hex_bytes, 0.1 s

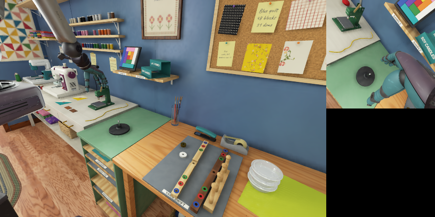R -383 233 807, 1 100 0, 25 0 97, 96, tips 15 -12 123, 21 106 124, 4 106 125, -13 107 122, -28 104 102. Base. Camera 1328, 1 40 92, 100 -2 0

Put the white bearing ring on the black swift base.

7ED7F97FD7FF8098000008008008008008008008008008008008008008008008007D06C0800
